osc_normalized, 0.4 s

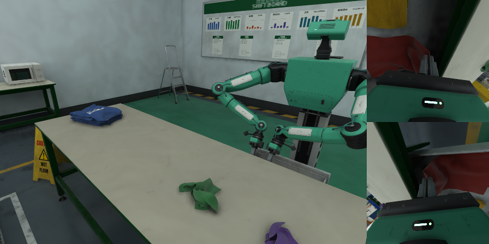R 434 -180 759, 52 7 -85, -86 1 -52, 3. L 435 -77 763, 51 -8 -86, 86 0 51, 4. Base. Camera 1563 296 1459, -67 -64 -37, -69 72 0

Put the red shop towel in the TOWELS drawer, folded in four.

[0.078, -0.004, -0.097, 0.000, -0.113, 0.001, 0.96, 0.080, 0.001, -0.101, 0.006, -0.135, 0.001, 0.98, 0.000, 0.000, 0.000]
